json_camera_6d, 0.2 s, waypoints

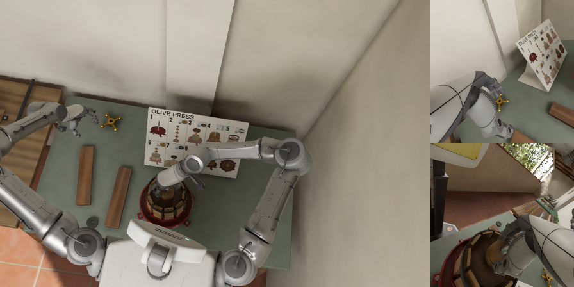R -185 181 1600, -12 43 90, -95 20 -22, 44, tips 14 20 134, 26 79 135, 7 82 135, -11 47 60. L -523 -63 1695, 11 57 82, -60 69 -40, 71, tips 12 -7 134, 26 -95 135, 7 -94 135, -11 -43 71. Base. Camera 1769, 11 -42 -90
{"right": {"position": [-0.185, 0.181, 1.600], "rotation": [0.274, 0.882, -0.384, -0.954, 0.200, -0.221], "gripper": 0.044, "thumb": [0.014, 0.020, 0.134], "index": [0.026, 0.079, 0.135], "middle": [0.007, 0.082, 0.135], "ring": [-0.011, 0.047, 0.060]}, "left": {"position": [-0.523, -0.063, 1.695], "rotation": [0.793, 0.443, -0.418, -0.598, 0.694, -0.400], "gripper": 0.071, "thumb": [0.012, -0.007, 0.134], "index": [0.026, -0.095, 0.135], "middle": [0.007, -0.094, 0.135], "ring": [-0.011, -0.043, 0.071]}, "base": [0.000, 0.000, 0.000]}

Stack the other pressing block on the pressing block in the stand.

{"right": {"position": [-0.185, 0.181, 1.600], "rotation": [0.274, 0.882, -0.385, -0.954, 0.200, -0.222], "gripper": 0.030, "thumb": [0.014, 0.027, 0.133], "index": [0.026, 0.076, 0.134], "middle": [0.007, 0.079, 0.134], "ring": [-0.011, 0.047, 0.060]}, "left": {"position": [-0.522, -0.053, 1.694], "rotation": [0.762, 0.481, -0.433, -0.639, 0.664, -0.388], "gripper": 0.063, "thumb": [0.013, -0.013, 0.134], "index": [0.026, -0.089, 0.135], "middle": [0.007, -0.089, 0.135], "ring": [-0.011, -0.044, 0.071]}, "base": [0.000, 0.000, 0.000]}
